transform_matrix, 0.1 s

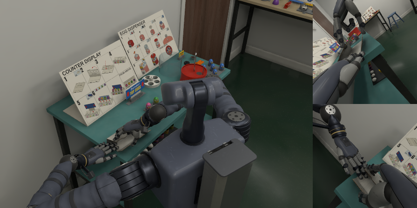R 410 41 855, -2 14 -99, 79 61 7, 66, tips 15 36 124, 24 119 118, 4 113 125, -9 34 65, -20 34 60. L 439 167 754, 11 -32 -94, -30 89 -34, 30, tips 55 -104 74, 27 -143 97, 4 -154 101, -18 -145 98, -40 -123 85. Base. Camera -496 493 1914, 65 -42 -64, -54 -84 1
right matrix: -0.617 0.787 -0.025 0.410 0.777 0.614 0.139 0.041 0.125 0.067 -0.990 0.855; gripper: 0.066; thumb: 0.015 0.036 0.124; index: 0.024 0.119 0.118; middle: 0.004 0.113 0.125; ring: -0.009 0.034 0.065; little: -0.020 0.034 0.060
left matrix: -0.948 -0.301 0.109 0.439 -0.320 0.893 -0.318 0.167 -0.001 -0.336 -0.942 0.754; gripper: 0.030; thumb: 0.055 -0.104 0.074; index: 0.027 -0.143 0.097; middle: 0.004 -0.154 0.101; ring: -0.018 -0.145 0.098; little: -0.040 -0.123 0.085
base: 0.000 0.000 0.000

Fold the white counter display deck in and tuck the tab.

right matrix: -0.638 0.768 0.057 0.403 0.767 0.629 0.127 0.039 0.061 0.125 -0.990 0.836; gripper: 0.064; ring: -0.010 0.034 0.065; little: -0.019 0.035 0.061
left matrix: -0.948 -0.315 0.050 0.435 -0.318 0.918 -0.236 0.174 0.029 -0.240 -0.970 0.732; gripper: 0.014; index: 0.026 -0.134 0.106; middle: 0.004 -0.125 0.123; ring: -0.018 -0.137 0.107; little: -0.041 -0.125 0.084
